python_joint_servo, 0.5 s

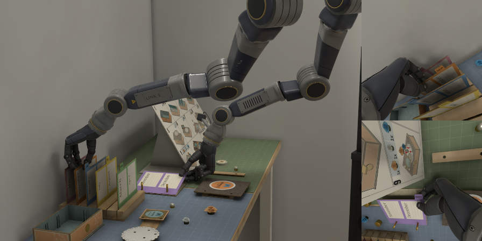R joints 18 29 -61 47 41 -41 130, 549 -39 29, 42 77 -47, -5 -50 -86, 0, tips 15 41 124, 24 53 125, 7 52 126, -10 43 56, -22 42 51. L joints -20 48 71 49 -38 -34 -13, 663 299 135, 8 3 -100, -93 -35 -9, 1, tips 15 -36 124, 21 -52 125, 4 -52 125, -13 -52 122, -28 -54 109. Torso joints 782. Base. Camera -597 1442 678, 60 -77 -24, -79 -61 -2
right.servo_j([0.319, 0.510, -1.062, 0.820, 0.718, -0.715, 2.261])
right.gripper.move(0.000)
right.move_thumb(0.015, 0.041, 0.124)
right.move_index(0.024, 0.053, 0.125)
right.move_middle(0.007, 0.052, 0.126)
right.move_ring(-0.010, 0.043, 0.056)
right.move_little(-0.022, 0.042, 0.051)
left.servo_j([-0.349, 0.837, 1.238, 0.862, -0.656, -0.587, -0.222])
left.gripper.move(0.001)
left.move_thumb(0.015, -0.036, 0.124)
left.move_index(0.021, -0.052, 0.125)
left.move_middle(0.004, -0.052, 0.125)
left.move_ring(-0.013, -0.052, 0.122)
left.move_little(-0.028, -0.054, 0.109)
torso.move(0.782)
base.move(0.000, 0.000, 0.000)

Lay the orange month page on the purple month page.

right.servo_j([0.249, 0.558, -1.070, 0.792, 0.646, -0.794, 2.378])
right.move_thumb(0.015, 0.056, 0.118)
right.move_index(0.021, 0.045, 0.122)
right.move_middle(0.006, 0.043, 0.121)
right.move_little(-0.021, 0.042, 0.051)
left.servo_j([-0.350, 0.837, 1.238, 0.864, -0.655, -0.590, -0.223])
left.gripper.move(0.000)
left.move_thumb(0.017, -0.058, 0.117)
left.move_index(0.020, -0.044, 0.122)
left.move_middle(0.004, -0.049, 0.123)
left.move_ring(-0.012, -0.047, 0.120)
left.move_little(-0.028, -0.051, 0.109)
